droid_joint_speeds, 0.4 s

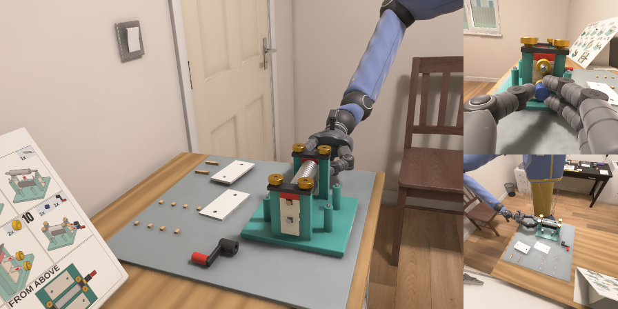R joints 58 68 -102 117 18 20 147, 645 -145 64, 39 92 -8, 92 -39 0, 10, tips 0 -18 175, 15 12 178, -15 16 177. Torso joints 716. Camera 778 612 429, 7 -92 -38, -100 -4 -8

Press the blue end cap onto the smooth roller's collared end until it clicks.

[0.00, -0.03, 0.01, 0.00, -0.01, -0.03, 0.00, 1.00, 0.000, 0.013, -0.007, 0.000, -0.010, -0.007, 0.000, -0.009, -0.006, 0.000]
